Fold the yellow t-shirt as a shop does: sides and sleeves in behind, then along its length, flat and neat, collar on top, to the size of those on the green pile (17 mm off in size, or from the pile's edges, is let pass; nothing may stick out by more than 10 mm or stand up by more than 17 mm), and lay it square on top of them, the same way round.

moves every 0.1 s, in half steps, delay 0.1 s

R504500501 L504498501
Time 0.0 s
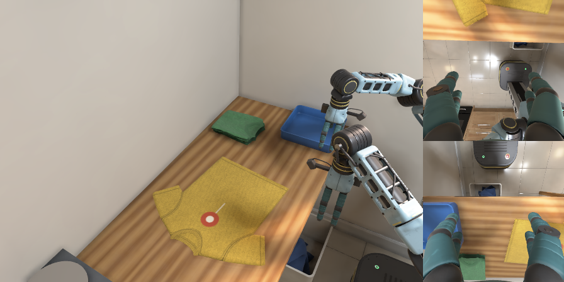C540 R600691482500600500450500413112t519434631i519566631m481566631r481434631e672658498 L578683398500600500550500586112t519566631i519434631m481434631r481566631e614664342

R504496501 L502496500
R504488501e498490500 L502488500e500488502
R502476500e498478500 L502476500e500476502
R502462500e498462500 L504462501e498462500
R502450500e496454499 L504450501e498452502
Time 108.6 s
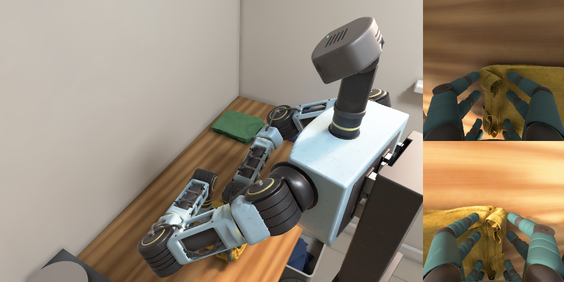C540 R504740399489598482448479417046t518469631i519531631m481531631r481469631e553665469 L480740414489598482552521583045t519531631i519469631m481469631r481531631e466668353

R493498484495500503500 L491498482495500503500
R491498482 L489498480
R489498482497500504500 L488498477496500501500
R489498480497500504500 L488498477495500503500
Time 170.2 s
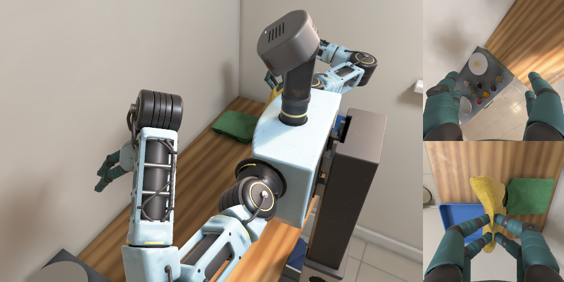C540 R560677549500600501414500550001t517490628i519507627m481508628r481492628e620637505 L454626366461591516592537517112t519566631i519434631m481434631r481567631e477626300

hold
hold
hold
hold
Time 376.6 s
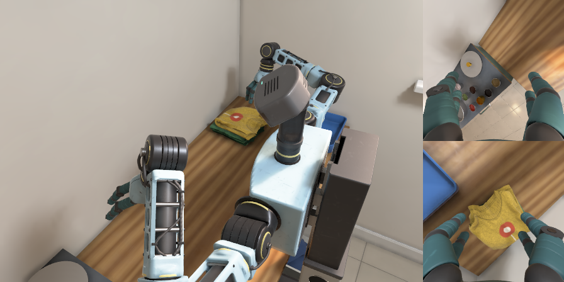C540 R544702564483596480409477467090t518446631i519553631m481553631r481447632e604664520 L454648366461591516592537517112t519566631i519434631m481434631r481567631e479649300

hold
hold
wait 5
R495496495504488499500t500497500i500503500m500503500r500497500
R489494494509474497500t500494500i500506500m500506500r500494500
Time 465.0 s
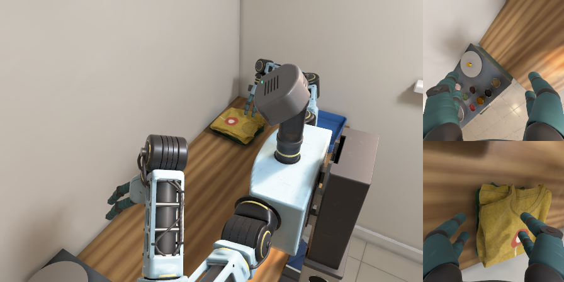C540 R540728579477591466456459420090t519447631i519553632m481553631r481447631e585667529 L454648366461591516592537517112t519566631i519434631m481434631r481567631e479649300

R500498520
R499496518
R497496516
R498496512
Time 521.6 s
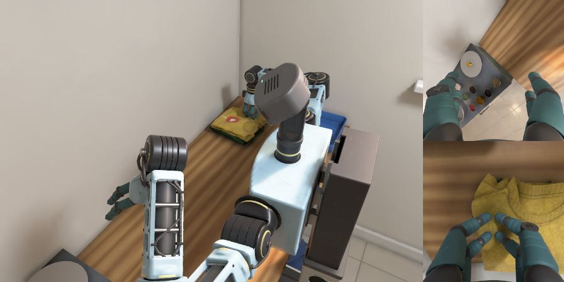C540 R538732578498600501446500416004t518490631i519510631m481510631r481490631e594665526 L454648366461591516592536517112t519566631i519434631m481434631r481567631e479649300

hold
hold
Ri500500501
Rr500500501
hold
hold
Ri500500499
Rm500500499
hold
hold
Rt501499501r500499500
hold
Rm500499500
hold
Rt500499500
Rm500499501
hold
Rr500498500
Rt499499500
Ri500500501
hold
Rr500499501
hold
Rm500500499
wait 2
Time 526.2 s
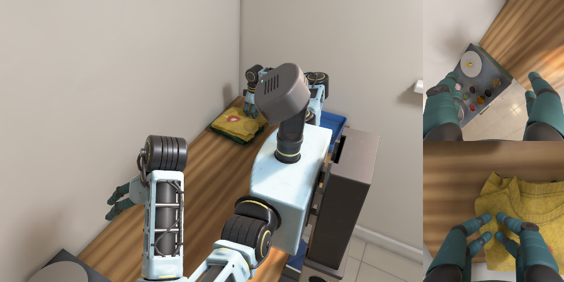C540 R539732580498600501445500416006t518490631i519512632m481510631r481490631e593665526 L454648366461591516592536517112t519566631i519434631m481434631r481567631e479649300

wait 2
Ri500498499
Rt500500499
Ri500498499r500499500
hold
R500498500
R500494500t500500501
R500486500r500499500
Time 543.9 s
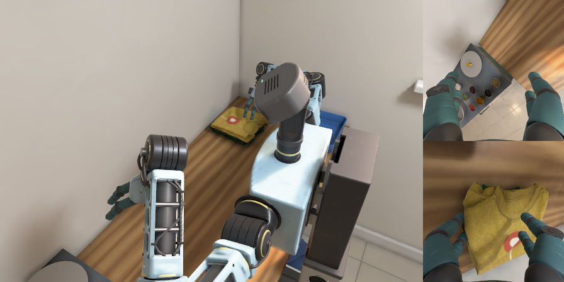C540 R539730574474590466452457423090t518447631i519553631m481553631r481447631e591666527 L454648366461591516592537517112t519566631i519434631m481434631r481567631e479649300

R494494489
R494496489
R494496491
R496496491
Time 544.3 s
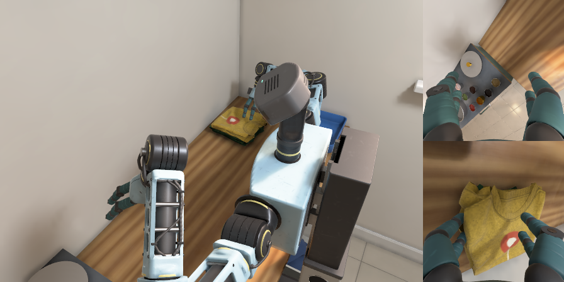C540 R538729573474590466452457423090t518447631i519553631m481553631r481447631e592666527 L454648366461591516592537517112t519566631i519434631m481434631r481567631e479649300

R496496491
R496498489
R496498489
R497498491
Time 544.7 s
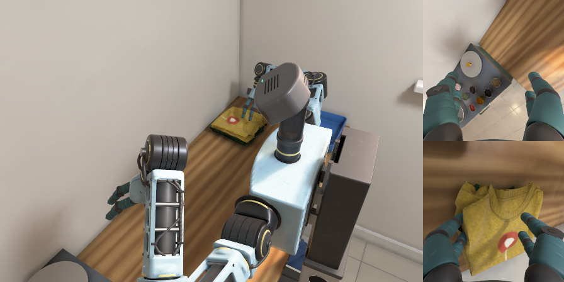C540 R537729571474590466452457423090t518447631i519553631m481553631r481447631e592665527 L454648366461591516592537517112t519566631i519434631m481434631r481567631e479649300

R497498491
R497498491
R497498493
hold
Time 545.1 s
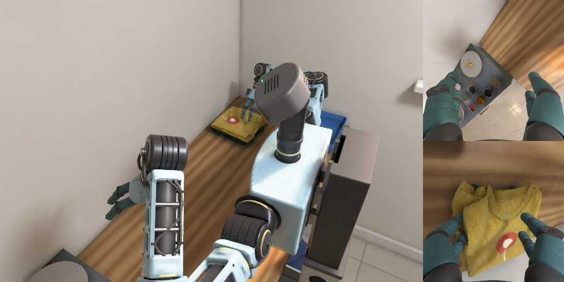C540 R536729570474590466452457423090t518447631i519553631m481553631r481447631e593665526 L454648366461591516592537517112t519566631i519434631m481434631r481567631e479649300

hold
hold
Rr500501500
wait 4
R502498498
R502496500
R504494501t501500499
R504492503
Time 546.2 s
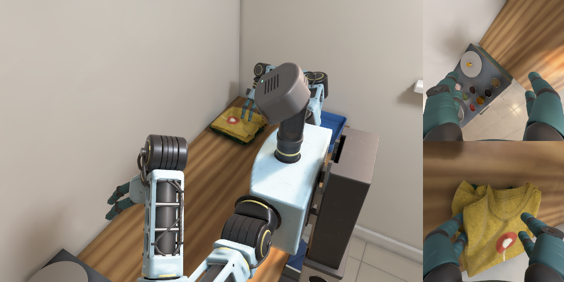C540 R536728570474590466452457423090t518447631i519553631m481553631r481447631e593665526 L454648366461591516592537517112t519566631i519434631m481434631r481567631e479649300

R505494505
R507494507t500500501
R510496510t499500501
R512496514
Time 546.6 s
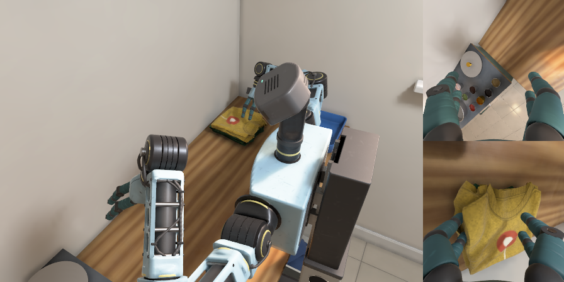C540 R537728571474590466452457423090t519447631i519553631m481553631r481447631e592665527 L454648366461591516592537517112t519566631i519434631m481434631r481567631e479649300

R513498517
R515498519
R515498519
R514498521
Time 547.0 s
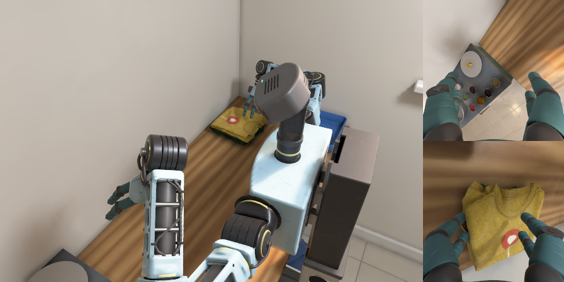C540 R539727575474590466452457423090t518447631i519553631m481553631r481447631e591666527 L454648366461591516592537517112t519566631i519434631m481434631r481567631e479649300

R515500519
R515504519
R515506517
R515508517
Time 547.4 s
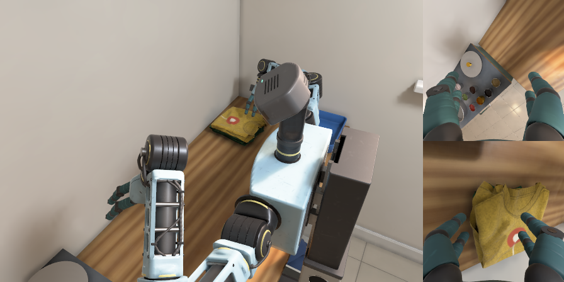C540 R541728578474590466452457423090t518447631i519553631m481553631r481447631e588667528 L454648366461591516592537517112t519566631i519434631m481434631r481567631e479649300

R514508515
R512508512
R510506510
R507504507
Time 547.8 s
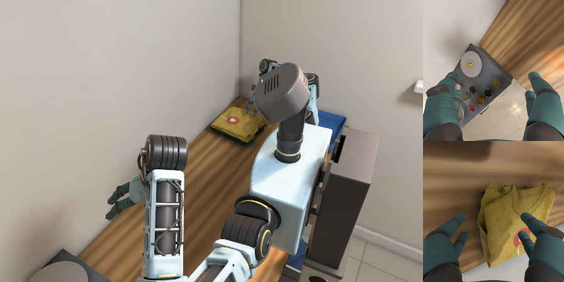C540 R544730581474590466452457423090t518447631i519553631m481553631r481447631e585668529 L454648366461591516592537517112t519566631i519434631m481434631r481567631e479649300

R505502505
hold
hold
hold
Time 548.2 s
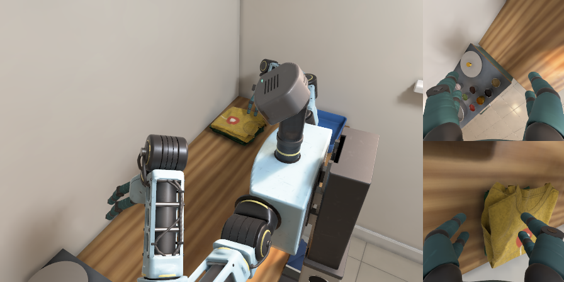C540 R544730582474590466452457423090t518447631i519553631m481553631r481447631e584668530 L454648366461591516592537517112t519566631i519434631m481434631r481567631e479649300

hold
R501500496
R499504496
R499506494
R497506493
R497506493500500498500
R497506493
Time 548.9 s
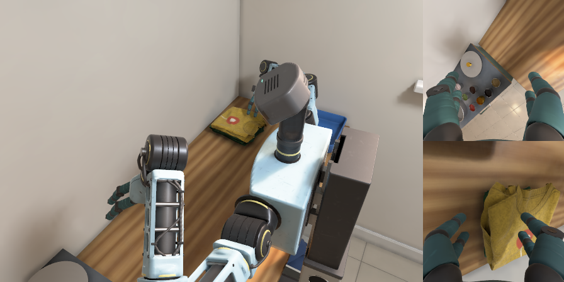C540 R544731582474590466452457423090t518447631i519553631m481553631r481447631e584668529 L454648366461591516592537517112t519566631i519434631m481434631r481567631e479649300

R497508493
R497506493
R496506491
R496504491
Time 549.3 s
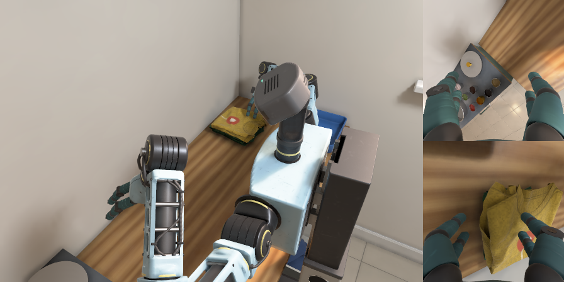C540 R543733581475591466452458423090t518447631i519553631m481553631r481447631e584669529 L454648366461591516592537517112t519566631i519434631m481434631r481567631e479649300

R496502491
R496500491
R496500489
R494500489
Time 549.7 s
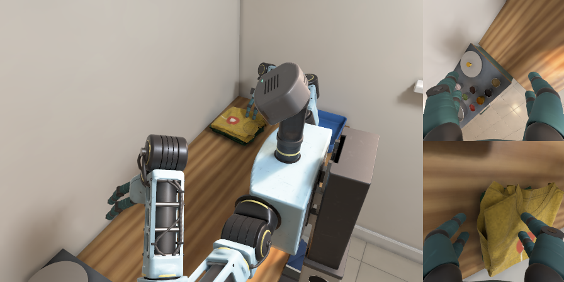C540 R542734580475591466452458423090t518447631i519553631m481553631r481447631e585668529 L454648366461591516592537517112t519566631i519434631m481434631r481567631e479649300

R494498489
R494498489
R494498487
R494498487
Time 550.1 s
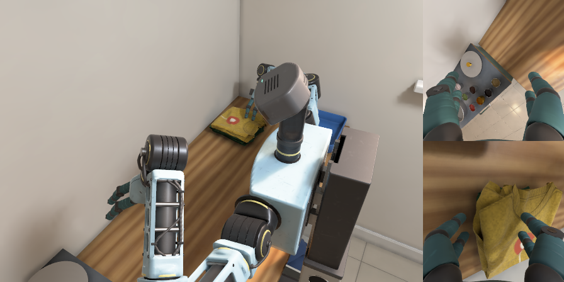C540 R541734578475591466452458423090t518447631i519553631m481553631r481447631e586668529 L454648366461591516592537517112t519566631i519434631m481434631r481567631e479649300

R494496489
R494492489
R494490489
R494490489
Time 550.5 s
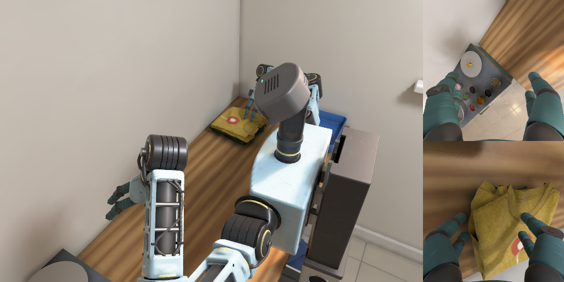C540 R540733576475591466452458423090t518447631i519553631m481553631r481447631e588667528 L454648366461591516592537517112t519566631i519434631m481434631r481567631e479649300

R496490491
R496490491
R495488493
R495488493
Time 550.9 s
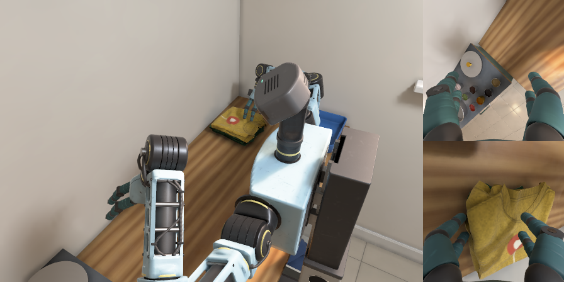C540 R539732575475591466452458423090t518447631i519553631m481553631r481447631e589667528 L454648366461591516592537517112t519566631i519434631m481434631r481567631e479649300

R497488493
R497490491
R497490491
R496490491
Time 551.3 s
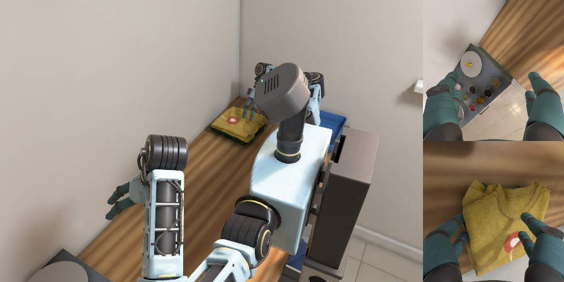C540 R538730574475591466452458423090t518447631i519553631m481553631r481447631e590666528 L454648366461591516592537517112t519566631i519434631m481434631r481567631e479649300

R496492491
R496492491
R496494489
R496496489
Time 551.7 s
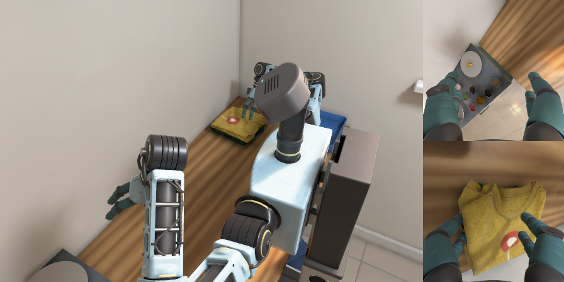C540 R537729573475591466452458423090t518447631i519553631m481553631r481447631e591666527 L454648366461591516592537517112t519566631i519434631m481434631r481567631e479649300

R496498491
R494498491
R494498491
R496498491
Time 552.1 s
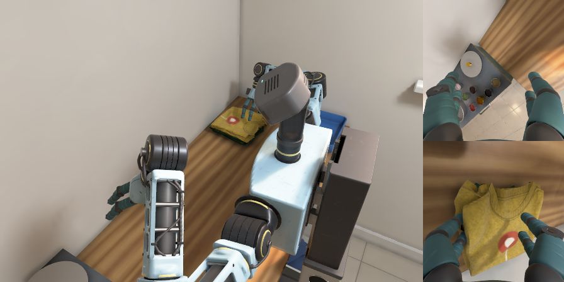C540 R536729571475591466452458423090t518447631i519553631m481553631r481447631e591666527 L454648366461591516592537517112t519566631i519434631m481434631r481567631e479649300

R497498491
hold
hold
hold
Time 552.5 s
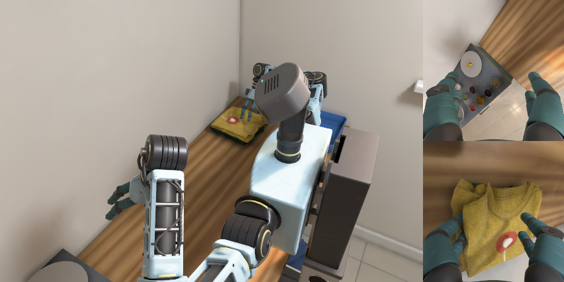C540 R535729570475591466452458423090t518447631i519553631m481553631r481447631e592665527 L454648366461591516592537517112t519566631i519434631m481434631r481567631e479649300

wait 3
R500500498
Rt501501499
R500502498
hold
hold
R500502498
R500504498
Rt500500501
R500498498500500500500
Rt499499501
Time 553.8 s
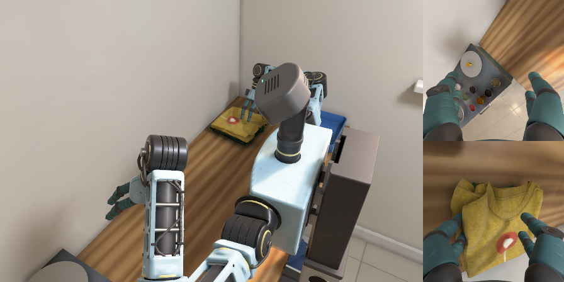C540 R535729570475591467451458423089t519447631i519553631m481553631r481447631e592665527 L454648366461591516592537517112t519566631i519434631m481434631r481567631e479649300

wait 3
Rr500499500
hold
hold
R499500496
R497500493
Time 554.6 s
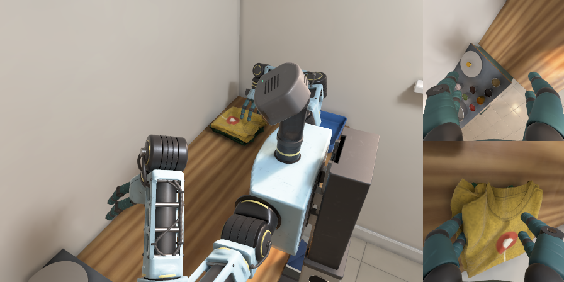C540 R535729570475591467451458423090t518447631i519553631m481553631r481447631e592665527 L454648366461591516592537517112t519566631i519434631m481434631r481567631e479649300

R497500493t500500499r500501500
R497500493t500503500i500495501m500495501r500506501
R497500491t500508501i500487501m500488501r500514501
R497498491t500512501i500482501m500482501r500519501
